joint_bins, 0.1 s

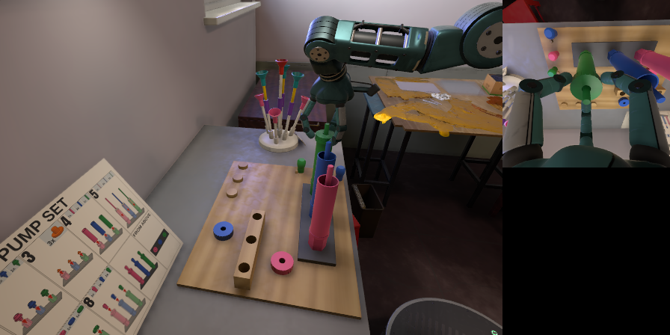R joints -13 47 47 -38 -109 -74, 592 57 223, 0 0 -100, 19 98 0, 51, tips 0 -34 153, 30 17 153, -29 17 153. Torso joints 840. Base. Camera 421 686 549, 44 -70 -56, -85 -53 -2

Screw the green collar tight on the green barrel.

128 116 151 128 147 89 95 128 128 128 128 128 128 128 128 128 128 128 128 128
